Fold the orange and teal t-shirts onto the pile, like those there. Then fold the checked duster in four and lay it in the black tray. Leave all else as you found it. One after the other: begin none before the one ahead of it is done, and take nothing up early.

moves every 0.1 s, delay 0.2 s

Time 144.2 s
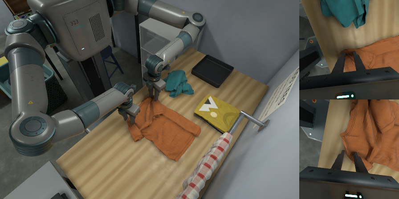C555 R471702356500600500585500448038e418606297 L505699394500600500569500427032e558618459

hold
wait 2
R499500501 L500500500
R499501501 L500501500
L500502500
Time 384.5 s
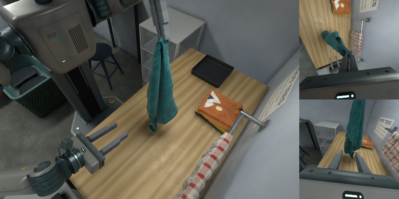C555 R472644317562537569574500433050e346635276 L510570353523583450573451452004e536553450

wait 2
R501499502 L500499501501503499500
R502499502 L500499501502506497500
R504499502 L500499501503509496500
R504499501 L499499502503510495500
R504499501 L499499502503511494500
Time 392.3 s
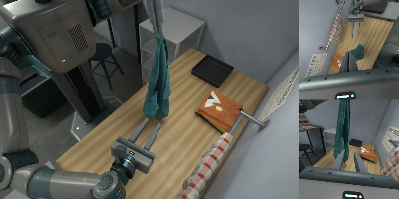C555 R503636320543529585589501455038e392634281 L507570357517591463405525517003e533548446

R499499500
hold
hold
hold
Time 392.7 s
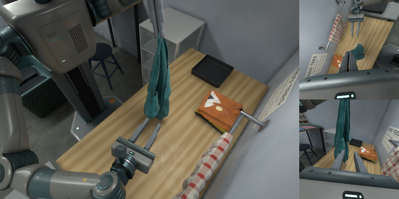C555 R503636320543529585589501455038e392634281 L507570357517591463405525517003e533548446

hold
hold
hold
hold
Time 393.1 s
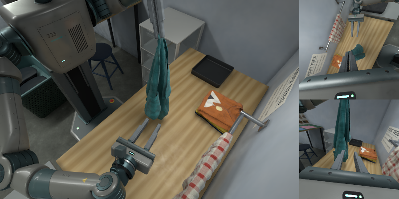C555 R503636320543529585589501454038e392634281 L507570357517591463405525517003e533548446

hold
hold
hold
hold
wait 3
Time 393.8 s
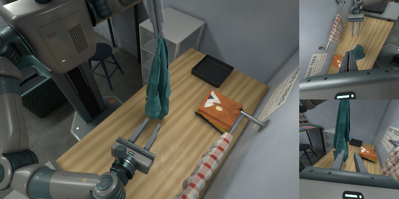C555 R503636320543529585589501454038e392634281 L507570357517591463405525517003e533548446

hold
hold
hold
hold
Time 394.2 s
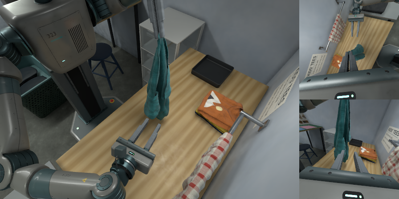C555 R503636320543529585589501454038e392634281 L507570357517591463405525517003e533548446

hold
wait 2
R502498509
R505496517500500499497
R508493527
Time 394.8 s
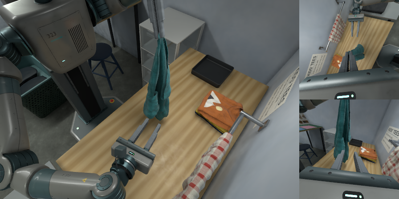C555 R503636320543529585589501454038e392634281 L507570357517591463405525517003e533548446

R510492533500501499500 L499499502500501500500
R511491537501501499500
R511491538501501499500
R509492533501501499500
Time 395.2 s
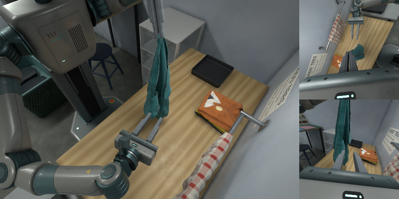C555 R505634327544529585589500454035e394635282 L507570357517591463405525517003e533548446

R507493527
R504495517501501499500
hold
hold
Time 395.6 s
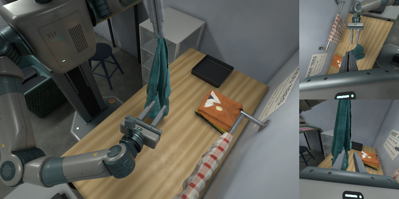C555 R509632339545528585588500453035e397636283 L507570357517591463405525518003e533549446

hold
hold
hold
R504501508
R508504515
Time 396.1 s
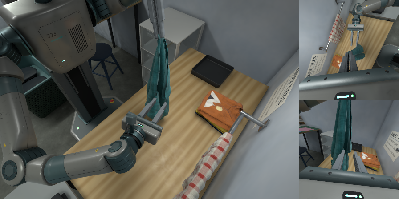C555 R510631341546527585588500453035e397637284 L507570357517591463405525518003e533549446

R512506522e514500507
R512507523e514500507
R511505522e514501508
R509505520
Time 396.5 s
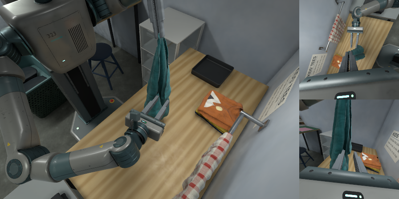C555 R513633345545527585588500453035e399637285 L507570357517591463405525518003e533548446

R507504515
R504503511
R502501506
hold
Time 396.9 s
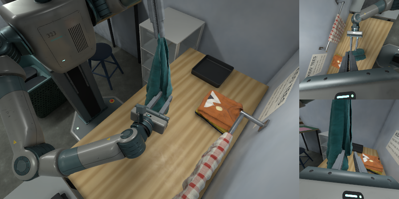C555 R516635352545527585588500453035e403638287 L507570357517591463405525518003e533548446

hold
R499499501499500500487
hold
hold
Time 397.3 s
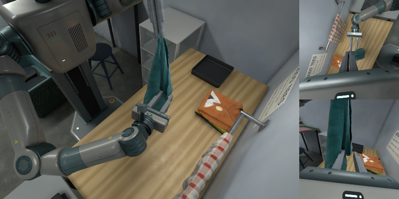C555 R517635353546527585588500453035e404638288 L507570357517591463405525518003e533548446

hold
R499499500500500500490
hold
hold
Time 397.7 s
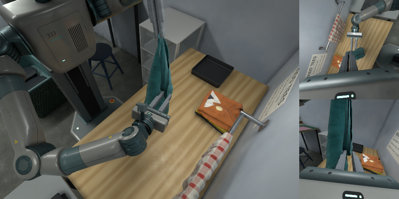C555 R517635353545528585588499453012e404638288 L507570357517591463405525518003e533548446

hold
R498499501500500500494
R498499501500500500494
R498499500500500500495
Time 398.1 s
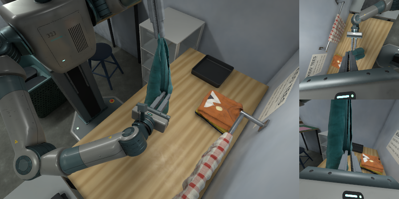C555 R517635353545528585588500453003e404638288 L507570357517591463405525518003e533548446

R499499500
hold
hold
hold
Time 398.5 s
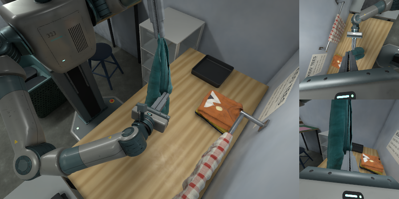C555 R517635353545528585588500453002e404638288 L507570357517591463405525518003e533548446

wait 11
R497499498499501500500 L499499500499496501500
R495498495498502500500 L499499500499493502500
R494497493497503500500 L500499501498490503500
R493497492497503499500 L500499501498489504500
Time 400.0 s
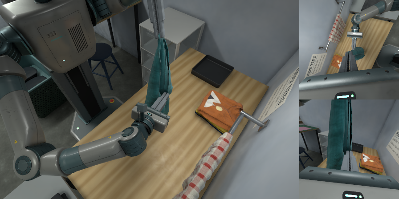C555 R517635352546528584588499453002e404638288 L507570357517591463404524516003e533548446

R493497493497503499500 L500499501497489504500
R492497492496503500500 L500500501497489504500
R492496491496503500500 L500500501497488504500
R492494491496503500500 L501500502498488505500
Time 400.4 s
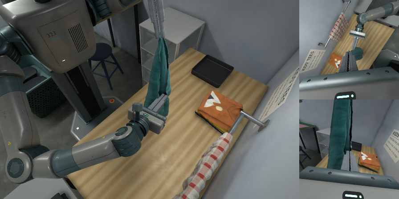C555 R515635349549531582586497449002e400636285 L507570357518591463402520503003e533548446

R491494490496503499500 L501500502498487505500
R491493490496503499500 L501500502497487505500
R490493489496504499500 L501500502497486505500
R489492489495504500500 L501500502497485506500e500499504
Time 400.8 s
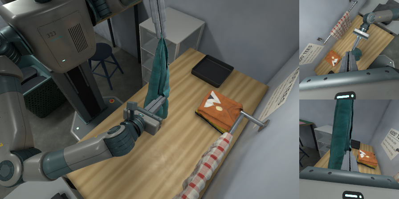C555 R512633346552535578584494446002e396634282 L508570357518591463402514487003e533548447

R488492488495504500500 L501500502497484506500
R487491487495504500500 L501500502496484506500
R486490486494504501500 L501500502496483506500
R485489485494505502500 L502501502495483507500
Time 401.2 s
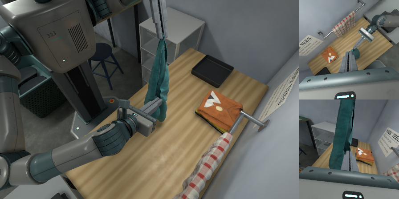C555 R508631342556539573582491443002e391630279 L509571357519591463405507469003e533547449

R483487485493505504500 L503501503495482507500
R482485483493506505500 L503502504495481507500
R480482482492506506500 L503501504495480508500
R479480481492506506500 L503501504495480508500
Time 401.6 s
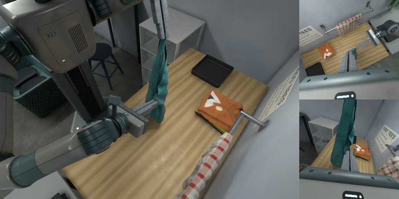C555 R503627336559546567578489439002e385624275 L510571358519590462413497450003e534548450

R479478479492506505500 L504501504495480508500e501500508
R479477479492506505500 L504502505494480508500
R479476481492506506500 L504502505494479508500
R480476482492507506500 L504502505494478508500
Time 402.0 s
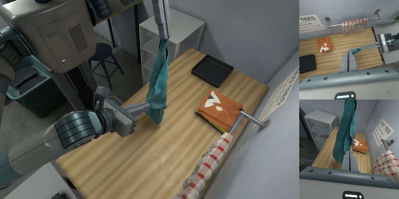C555 R496621329560555558574488434002e379614271 L512572359520590461429486431003e534548452

R483476485492507506500 L504502504494478508500
R485477487492506505500 L503501504494480508500
R490483492494504503500 L502500503496486506500
hold
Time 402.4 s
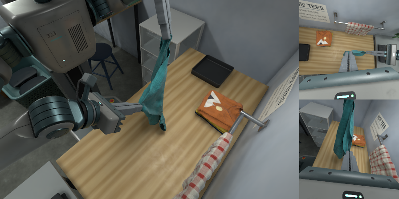C555 R490613323560565547570487429002e375603269 L513573360521589460451475417003e534548455

hold
hold
hold
R499499501
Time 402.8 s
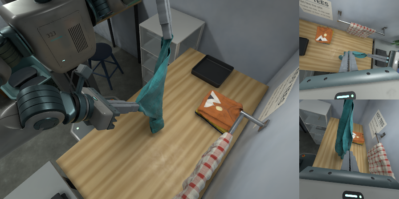C555 R488610321560568543568486428002e374598269 L514574361521589460460471413003e535548456

hold
hold
R499499502
hold
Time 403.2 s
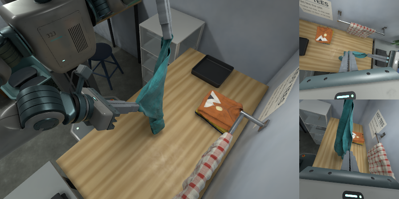C555 R488610321560568543568486428002e374598269 L514573361521589460460471413003e535548456

hold
hold
R495490497496502501500 L500500502497493503500
R491482494493504503500 L501501503495485506500
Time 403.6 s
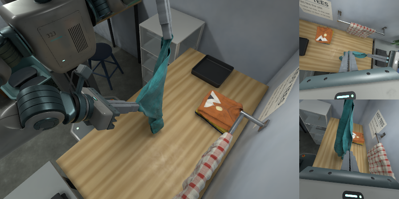C555 R488610322560568543568486428002e374598269 L514573360521589460460471413003e535548456

R488475492490505503500 L502502504494480508500
R488475492490505504500 L502501504493479509500e500500507
R489475492490505504500 L503501503493480509500
R489476493490505504500e503469503 L503501503493480509500
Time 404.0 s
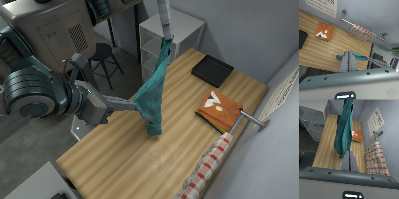C555 R485604319559572535566482427002e374593269 L514574361522589459477464410003e535548458

R490477495490505504500 L503502503494481509500
R491477496490505503500 L502502503494481508500
R492479497491505503500 L502502503494482508500
R493480497491504503500 L502501503494482507500
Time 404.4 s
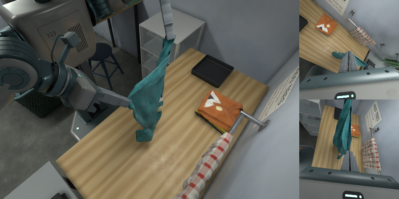C555 R482596317557578523562476425002e374582270 L516575362523588458503456410003e535548460

R493482498491504503500 L502501502494483507500
R494483498491504503500 L502501502495484507500
R495485499490503502500 L502502502495485507500
R495486500490502502500 L502502503495485507500
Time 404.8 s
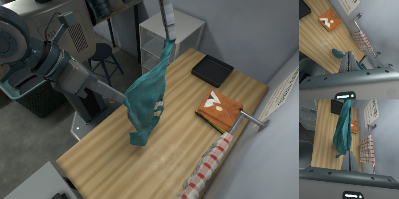C555 R480589316555582512560471425002e376573271 L517576362524587456526451417003e535549462

R495487501490502502500 L502502503495486507500
R496488501491502502500 L501501503495487507500
R496489501491502501500 L501501502495488506500
R496490501492502501500 L501501501495488506500e500501504
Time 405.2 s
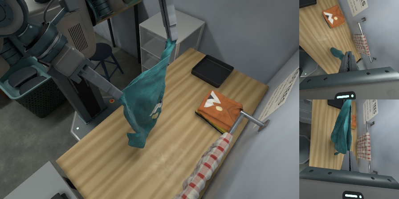C555 R478585315553585500558464427002e378566274 L518577363524586456544449426004e536549463

R496490501492501501500 L501501501496488505500
R496491501492501501500 L501500501496489505500
R496491501492501501500 L501501502496490505500
R497492502492502501500 L501501502496490505500
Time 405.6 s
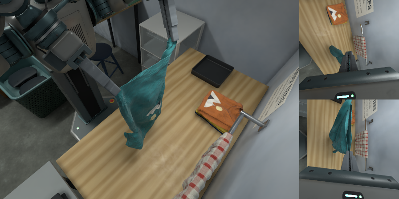C555 R477582316552585491558458430002e381561276 L519577363525586455558449436004e536550465

R497492502493502502500 L501501502496490505500
R498493502493501502500 L501501502496490504500
R498495501495501501500 L500501501497493503500
L499500501
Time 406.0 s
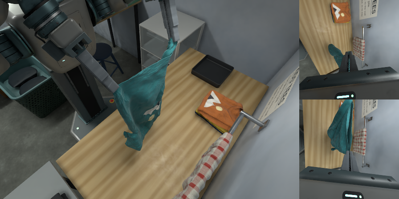C555 R477579316550585483557453433002e383556278 L519578363525585454568450446004e536550466

hold
hold
hold
hold
L499499500
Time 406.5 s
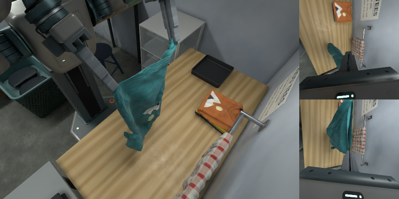C555 R477579316549585480557451434002e384554279 L520578363526585453572451450004e536551467

hold
hold
L498499500
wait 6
L499499501
hold
hold
R495500503501500500500 L496501504501500501500
R491502506501499501500 L493502508
R486504509502499502500 L489504512502501502500
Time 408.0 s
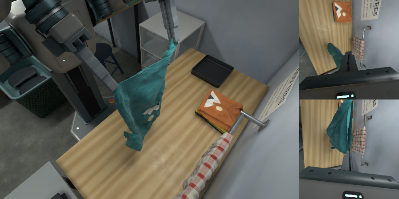C555 R477579316549585480557451434002e384554279 L519578363526585453571451450004e536551467

R484506511502499503500 L487505514502501502500
R481507512503499503500 L484507516503501503500
R480508513503499504500e493501498 L483508518503501504500
R478508514503499504500e492500498 L483508519504501504500e500501509
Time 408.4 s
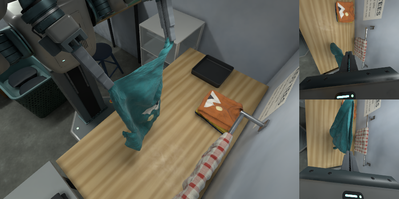C555 R472580319547586482559454434002e383555279 L516580367523586455572454448004e536551468

R479508514503499504500 L482508520504501504500
R480507514503499503500 L483507518503501503500
R482507512503499503500 L485507516503501503500
R484506510503499503500 L487506514503501503500
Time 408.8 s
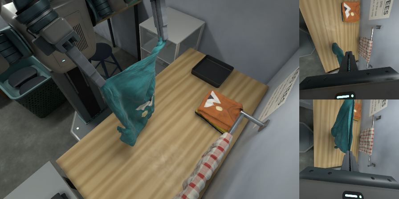C555 R466583324544589486562459433002e380554278 L511583373519589458573459446004e536551471

R487505508502499503500 L489505512
R491502506 L493503508
hold
R497499502
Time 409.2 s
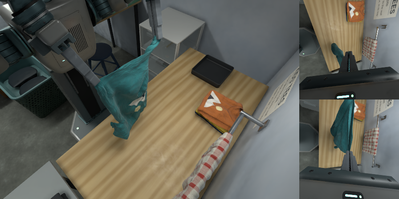C555 R461586327541590489564463432002e378555278 L506586378516591461574463444004e536552474

hold
hold
hold
L498499501
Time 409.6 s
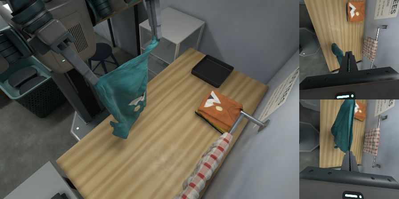C555 R460586327541591489564463432002e378555278 L506586378516591461574463444004e536552474

R499499500
hold
hold
R498499500
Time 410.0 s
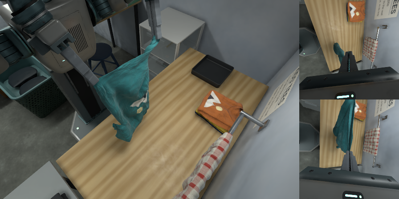C555 R460586327541591489564463432002e378555278 L506586379516591461574463444004e536552474

hold
hold
hold
hold
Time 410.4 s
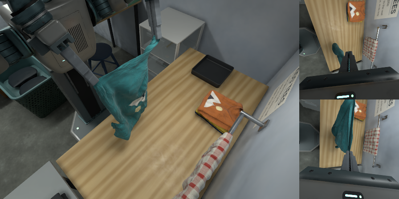C555 R460586327541591489564463432002e378555278 L506586378515591461574463444004e536552474

hold
hold
hold
hold
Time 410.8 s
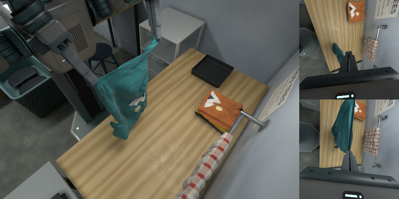C555 R460586327541591489564463432002e378555278 L506586379515591461574463444004e536552474

hold
hold
hold
hold
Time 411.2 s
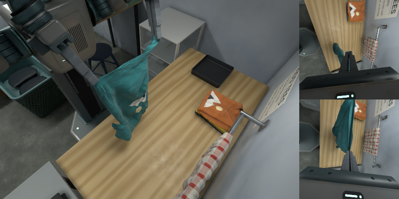C555 R460586327541591489564463432002e378555278 L506586379515591461574463444004e536552474

hold
hold
hold
hold
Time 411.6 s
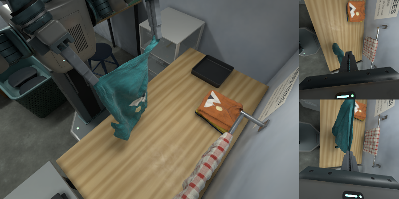C555 R460586327541591489564463432002e378555278 L506586379515591461574463444004e536552474

hold
R498500501 L499500501501503499500
L498500502501507498500
R497501502 L497500502502510497500
R497501502501500500500 L497500503502511497500
